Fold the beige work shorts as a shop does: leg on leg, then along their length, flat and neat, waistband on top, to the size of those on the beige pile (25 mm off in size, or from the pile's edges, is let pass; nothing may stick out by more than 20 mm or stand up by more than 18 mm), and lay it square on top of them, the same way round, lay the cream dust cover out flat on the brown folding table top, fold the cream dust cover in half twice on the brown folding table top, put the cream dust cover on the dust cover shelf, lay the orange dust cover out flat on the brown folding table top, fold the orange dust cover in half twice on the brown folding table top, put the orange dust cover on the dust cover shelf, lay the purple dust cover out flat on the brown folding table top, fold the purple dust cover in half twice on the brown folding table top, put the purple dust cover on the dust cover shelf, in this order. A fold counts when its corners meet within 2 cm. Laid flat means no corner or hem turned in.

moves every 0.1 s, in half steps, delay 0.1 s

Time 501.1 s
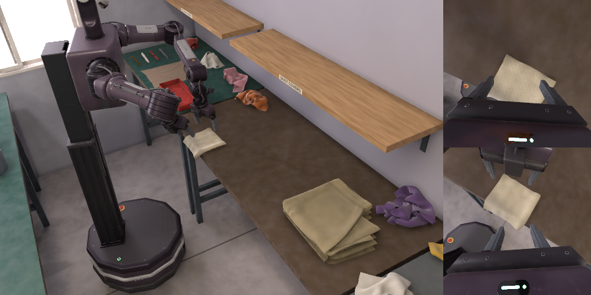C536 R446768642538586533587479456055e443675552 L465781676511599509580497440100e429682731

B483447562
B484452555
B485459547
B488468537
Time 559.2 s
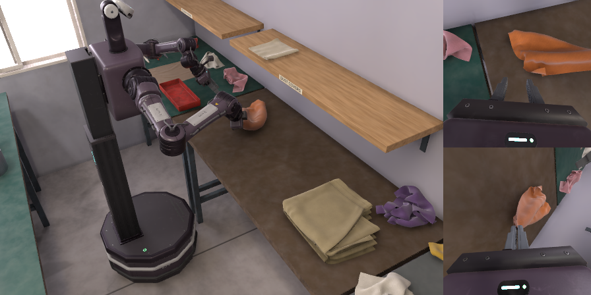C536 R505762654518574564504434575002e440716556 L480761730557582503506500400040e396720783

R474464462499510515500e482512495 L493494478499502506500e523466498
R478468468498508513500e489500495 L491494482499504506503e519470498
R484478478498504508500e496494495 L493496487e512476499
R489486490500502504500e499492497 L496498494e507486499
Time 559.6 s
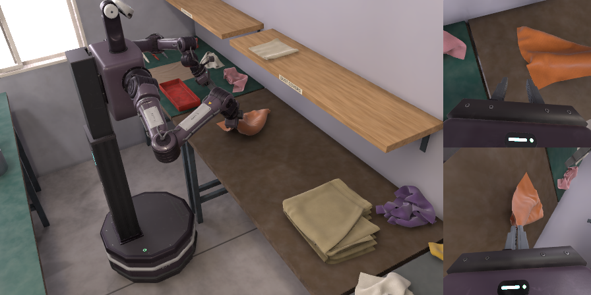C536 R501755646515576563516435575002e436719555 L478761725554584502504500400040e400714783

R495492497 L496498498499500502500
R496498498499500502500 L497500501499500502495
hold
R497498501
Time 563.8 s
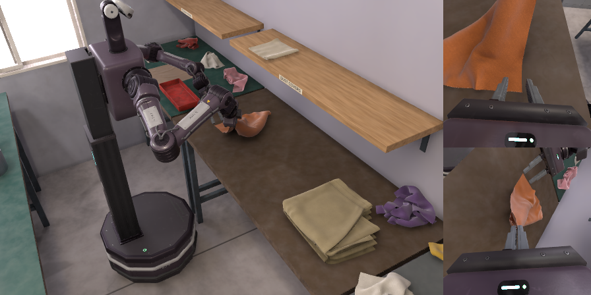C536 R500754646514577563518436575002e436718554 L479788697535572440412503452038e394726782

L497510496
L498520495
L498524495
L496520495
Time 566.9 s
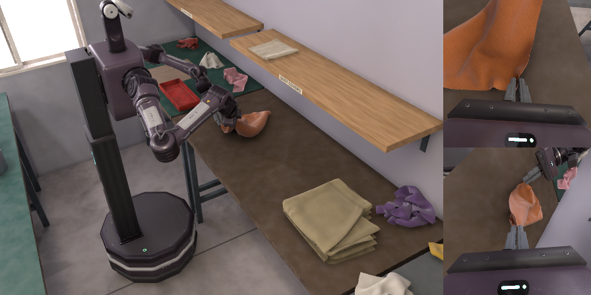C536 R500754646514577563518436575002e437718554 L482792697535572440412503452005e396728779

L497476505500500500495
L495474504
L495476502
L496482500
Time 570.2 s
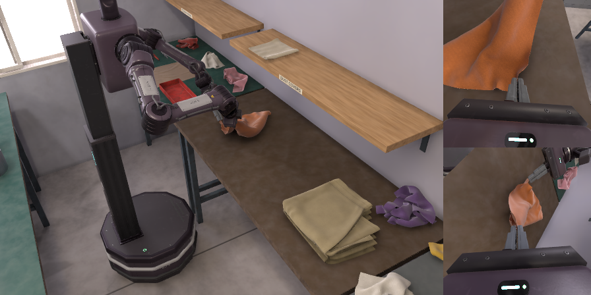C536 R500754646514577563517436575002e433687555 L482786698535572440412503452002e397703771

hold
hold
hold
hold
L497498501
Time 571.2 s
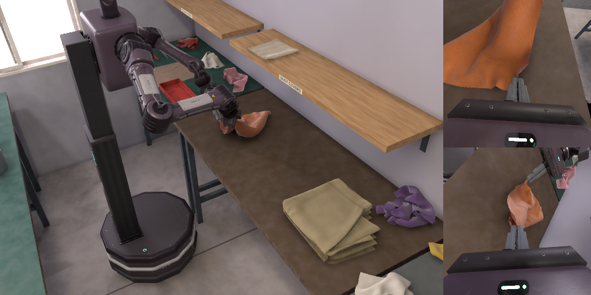C536 R498755647510577563527437572002e435687556 L479784700534573440412503453002e395701774

R483502516503514529500 L471470521501502503500
R480500517503514529500 L470468523500502504500
R477500518502514530500 L469464525501502503500
R477498518502514530500 L468460524501502503500
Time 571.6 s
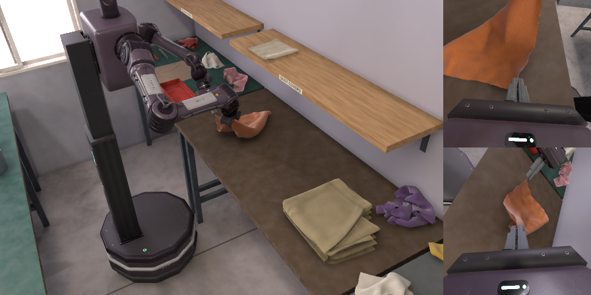C536 R495756651500576565549444567002e439689559 L474777705532574440411501454002e390697780

R479496519502514528500 L467458526
R479494519500514527500 L467456526
R477488518499512529500 L468454527
R478484516498510526500 L468454528
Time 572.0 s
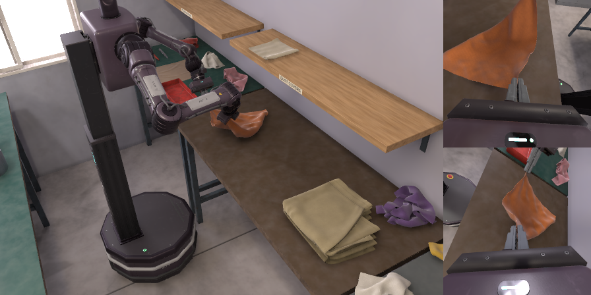C536 R491755655490575565567456560002e442693562 L467767711531574441411500454002e382691786

R480478517495510522500 L468452528
R480474517494510524500e524498515 L470452527
R481470515495510522500e529484510 L472450524
R484466514494508520500e529480506 L471450521
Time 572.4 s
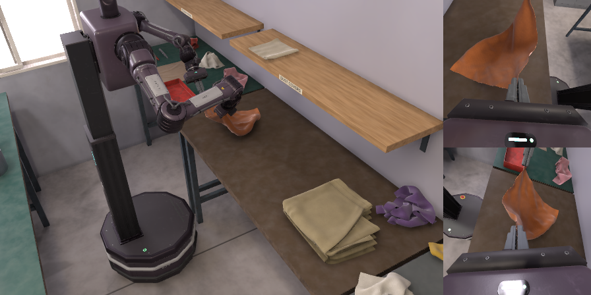C536 R487749659481575564578472556002e446692564 L460757717531574440411500454002e374685791

R483462511494508520500e529480506 L474448520
R483460511495508518500e524478506 L477446519
R484460510494506515500e521476504 L478446513
R485460508496506512500e518474500 L479444510
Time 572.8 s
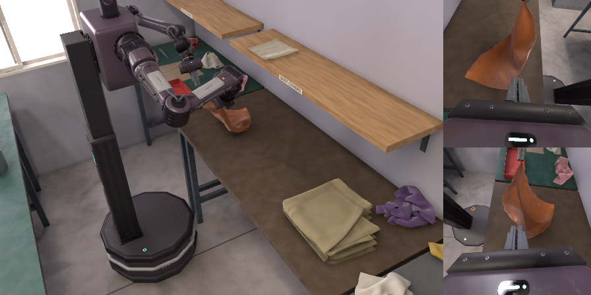C536 R484741661475575562584485552002e451686564 L455745721531574440411500454002e367679794

R486458506497506510500e516474499 L481442506
R484454505497504510500e513472497 L482440504
R485452503496504507500e511468497 L483440503
R485450503496504507500e509468496 L485440503
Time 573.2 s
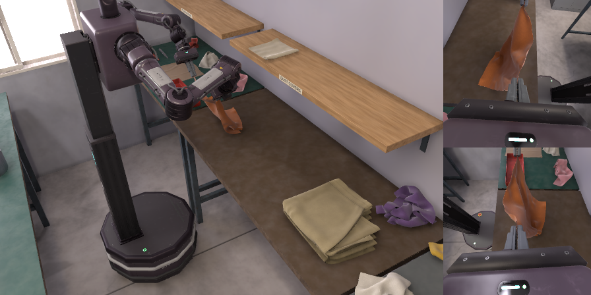C536 R481731663472574561587492549002e453678563 L452732722531574440411500454002e363673796

R486446502498504508500e508472497 L485440503
R487444503499504506500e505480498 L486440502
R488442501497504505500e506482501 L487440500
R487440498e508482502 L487442500
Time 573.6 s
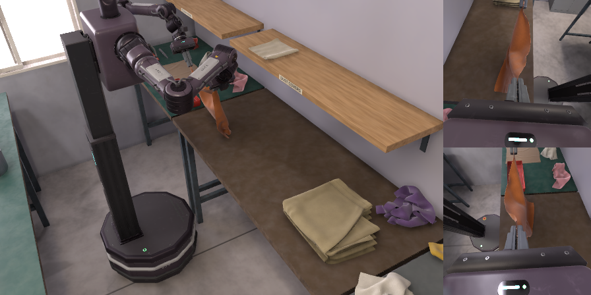C536 R479719663471574560589498546002e454672561 L449719723531574440411500454002e360669796

R489438499498500504500e510478503 L487442498
R489440499 L487444498
R491454500499502502500 L490456497
R494472499 L494474499
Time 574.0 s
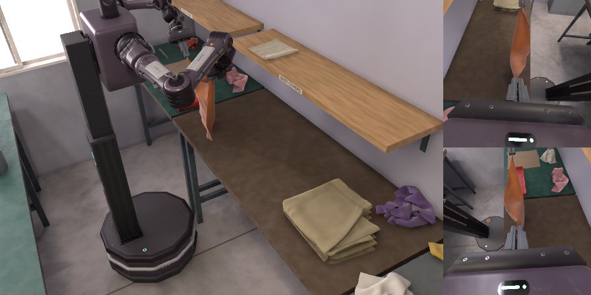C536 R478708663470574560589500546002e455668561 L447708722531574441411500454002e359666797

R496486498 L496488498
hold
L498498499
hold
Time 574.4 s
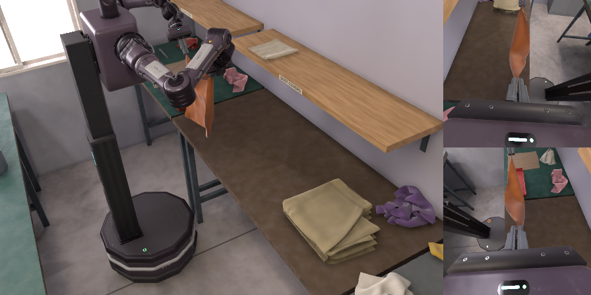C536 R477706663470574560589500545002e455667561 L447706722531574440411500454002e359665797

hold
hold
hold
hold
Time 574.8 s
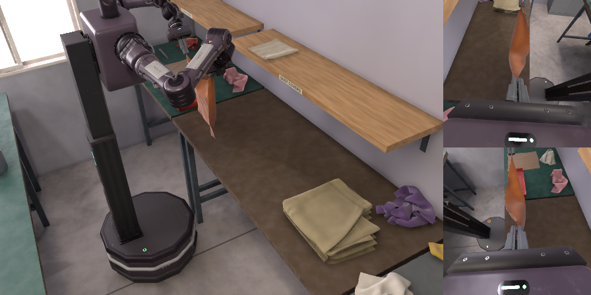C536 R477706663470574560589500545002e455667561 L447706722531574440411500454002e359665797

hold
hold
hold
hold
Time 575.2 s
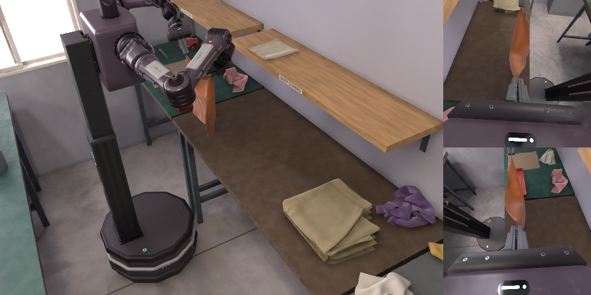C536 R477706663470574560589500545002e455667561 L447706722531574440411500454002e359665797

hold
hold
hold
hold
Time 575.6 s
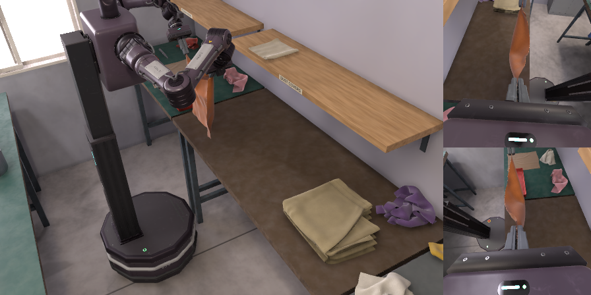C536 R477706663470574560589500545002e455667561 L447706722531574440411500454002e359665797

hold
hold
hold
hold
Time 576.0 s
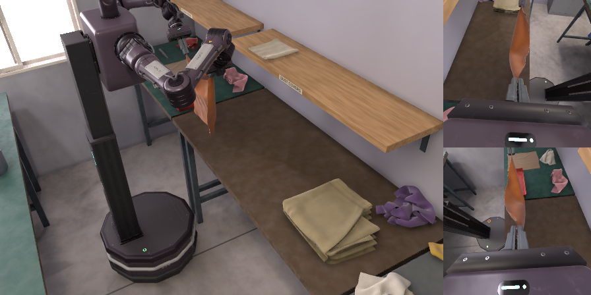C536 R477706663470574560589500545002e455667561 L447706722531574440411500454002e359665797

hold
hold
hold
hold
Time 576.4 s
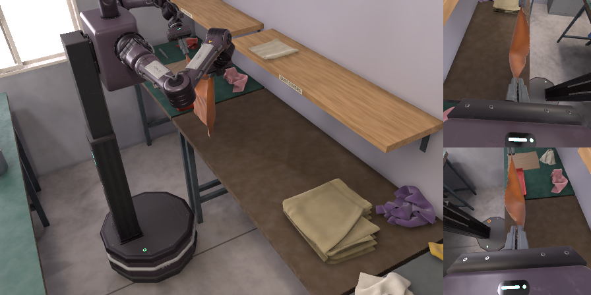C536 R477706663470574560589500545002e455667561 L447706722531574440411500454002e359665797

hold
hold
hold
hold
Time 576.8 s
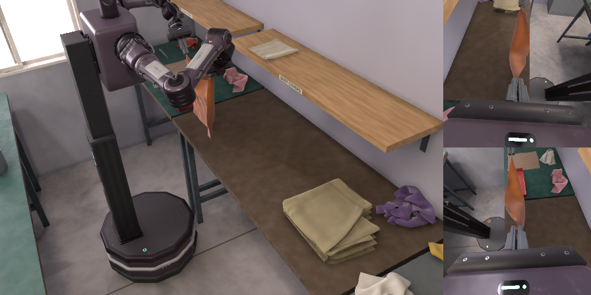C536 R477706663470574560589500545002e455667561 L447706722531574440411500454002e359665797

hold
hold
hold
hold
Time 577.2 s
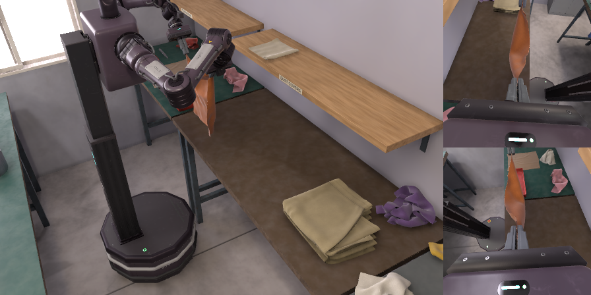C536 R477706663470574560589500545002e455667561 L447706722531574440411500454002e359665797

hold
hold
R489498490499498502500 L487498500500502504500
R481496481495496504500 L474496498498504508500
R470496471493496510500 L461496493497504510500
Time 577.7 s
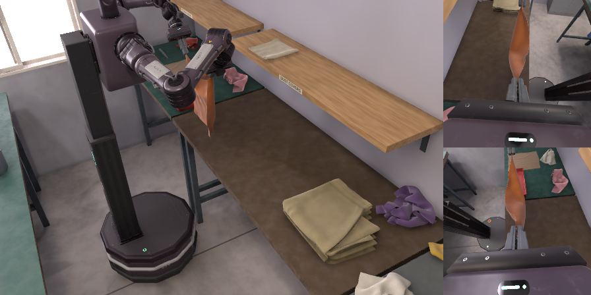C536 R476706662468574559589502546002e455666561 L445706722528575440411498455002e358664797

R461496467492496512500 L451498491495506513500
R457496466489494512500 L447498489494506515500
R454498467489492512500 L446498486496506516500
R454500472489492512500 L451502482498508517500
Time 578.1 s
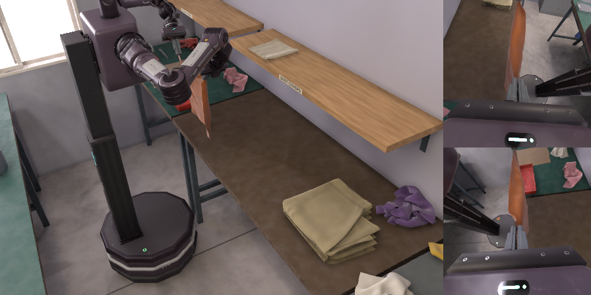C536 R468705655459575552586513549002e452662558 L435705720519575437410488459002e355664797

R452504475488494514500 L453504478495508518500
R455508479489494512500e498494499 L456506477495506518500
R456510477488494510500e496490498 L458510481499506515500
R464508482492496507500e498496499 L467510485499506511500
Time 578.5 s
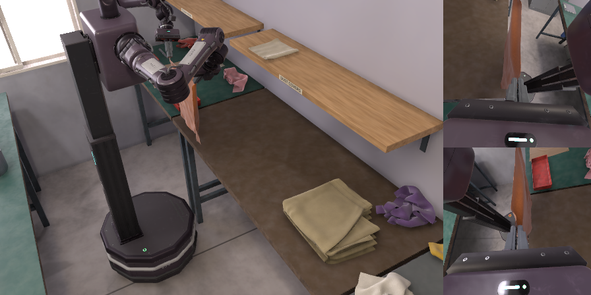C536 R459706649450575543582525551002e450659558 L425706715505575434410475464002e356664797

R476508490495498506500e502502501 L478508491498504508500
R485508494495498504500e505504503 L484506492499502506500
R488506494496496503500e504504502 L488506494
R488506494e502502501 L488506494500502504500
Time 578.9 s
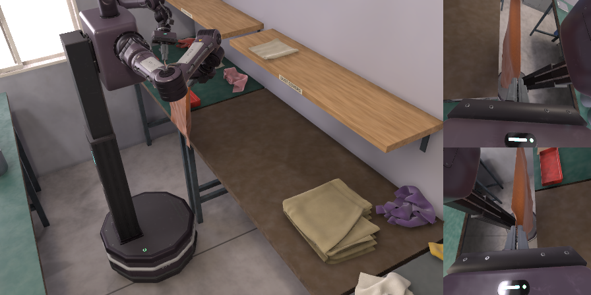C536 R454708647446575539580531552002e450659557 L421708713499575433411470466001e356664797

R485506494496498503500e504506502 L485506494500502504500
R483506494495498502500e505506503 L485506494500502504500
R484516492495498502500e500500500 L481516493502502505500
R481532488493498501500 L479532489504502505500
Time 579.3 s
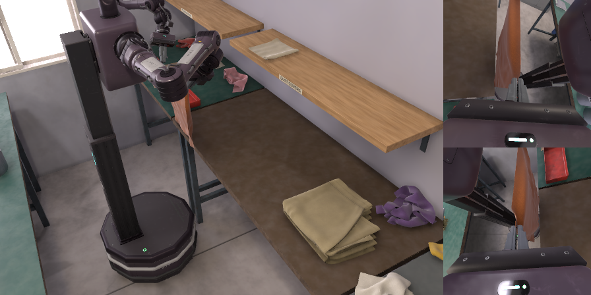C536 R451710646444575536578533552002e450658557 L418710712496575434412466468001e357665797

R480544487492498498500 L479544489504502505500
R480548490495498497500 L481548493504502505500
R486550493495498497500 L485548494505500503500
R489552495 L488548496504500500500
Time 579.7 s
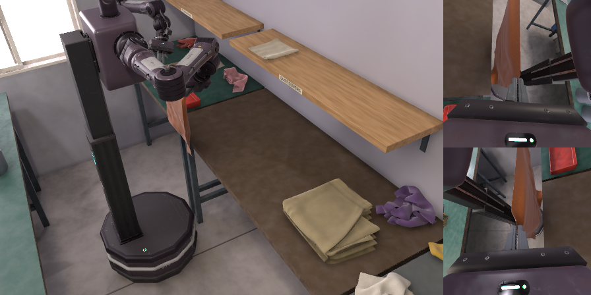C536 R447720644444577531578535552002e450659557 L414720710492577436412464468001e358668796

R490550497496500498500 L492550498504502502500
R494550499e507514504 L496552500
R496550498e509514505 L498552499502500501500
R496550498499500497500e511514505 L496552498503500499500
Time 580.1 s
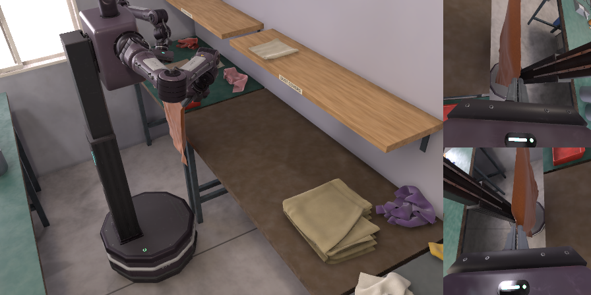C536 R446732643445578530578536551002e451661558 L413732709491578438413464468001e360673796

R496550498497500496500 L496552500503500499500
R496550498 L496550500
R498540499e520488513 L496540500e503510499
R498526499 L497526501e507504499
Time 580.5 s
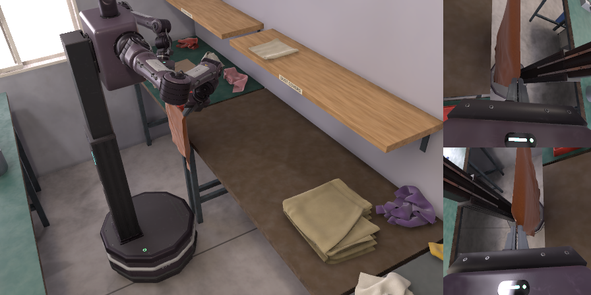C536 R446743643445578529578536551002e453664560 L413743709491579439413464467001e360676795

R500520500 L497512501
hold
L498498499
hold
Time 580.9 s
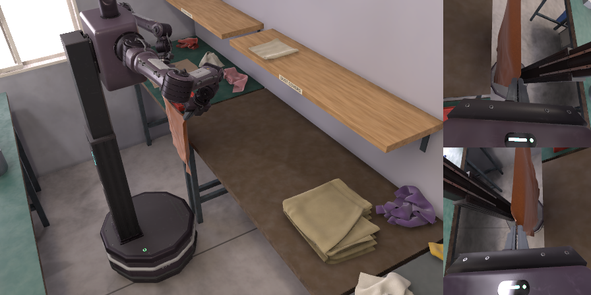C536 R446746643446579529578535551002e454662560 L413746709491579439412465467001e361676795

hold
hold
R500498500
hold
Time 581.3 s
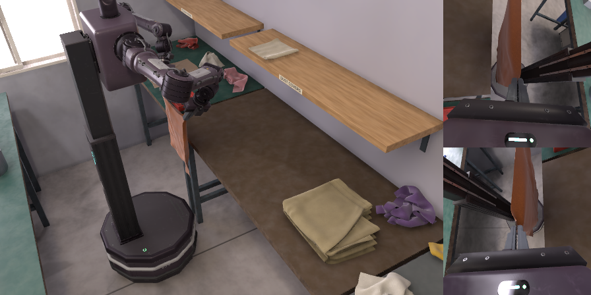C536 R446746643446579529578535551002e454662560 L413746709491579439412465467001e361676795

hold
hold
R497504501 L497504501
R497516501e505520503 L497518501e503518499
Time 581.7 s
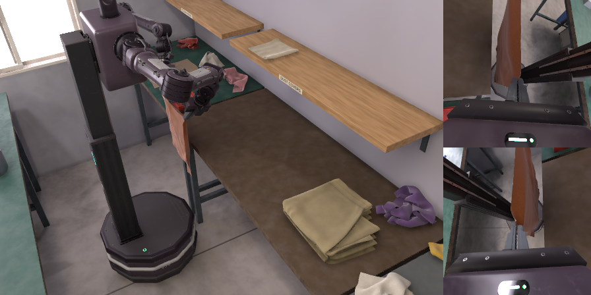C536 R446746643446579529578535551002e455663560 L413746709491579439412465467001e361677795

R498534499e505536503 L497534501e503534499
R498544499e504540505 L498544499e504542500
R500546500e506540505 L498546499e504542500
R500542500e504542502 L497542501e503542499
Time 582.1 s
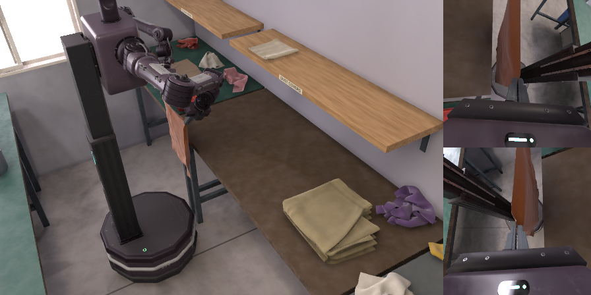C536 R446754643446579529578536551002e455671561 L413754709491579439413464467001e361685795

R498528499e500540500 L497528501e500538500
R496512498e498526499 L497512501e502524501
R496502500
hold
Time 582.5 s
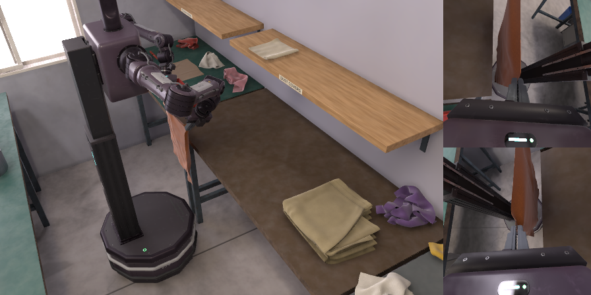C536 R446760643446579529578535551002e454676560 L413760709491579439412464467001e361690795

L498500499
hold
hold
E500509
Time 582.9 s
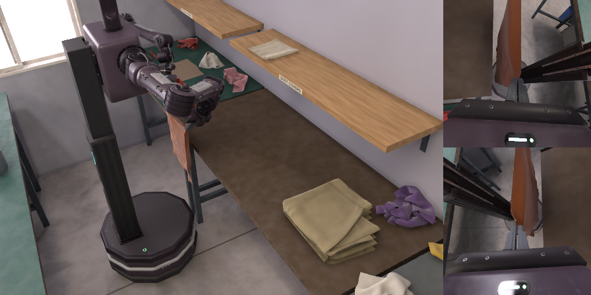C536 R446759643446579529578536551002e455676560 L413760709491579439412465467001e361690795

E500528
E500545
E500546
hold
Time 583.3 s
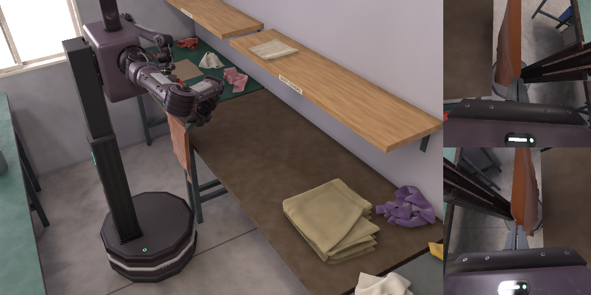C536 R446759643446579529578535551002e455676560 L413760709491579439412465467001e361690795

hold
hold
hold
hold
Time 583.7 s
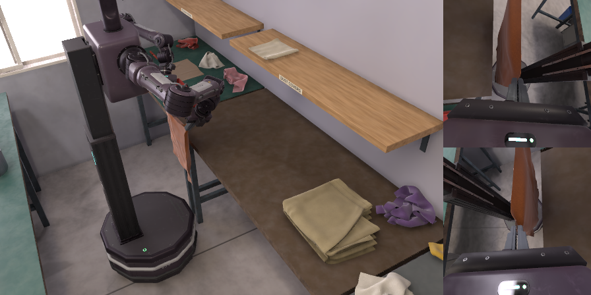C536 R446760643446579529578535551002e455676560 L413760709491579439412465467001e361690795

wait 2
B500498500
B500489500
B500476501
L501498494502500501500 B500463501
B500454500
